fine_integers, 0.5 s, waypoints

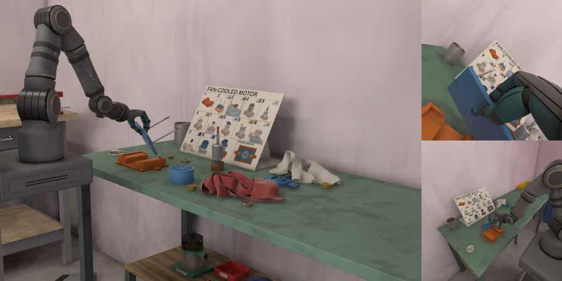R 488 79 127, 48 2 -88, 88 -4 48, 4, tips 18 28 104, 15 46 105, 6 44 104. Base. Camera -582 -1427 463, 67 72 -20, 73 -68 1
48780,7868,12667,19851,19169,5277,383,1782,2823,10422,1538,4579,10502,624,4353,10405,0,0,0

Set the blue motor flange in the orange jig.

47242,7320,11106,19573,18055,6693,0,1458,5818,8924,1666,3099,9803,400,3266,9795,-8,-20,0
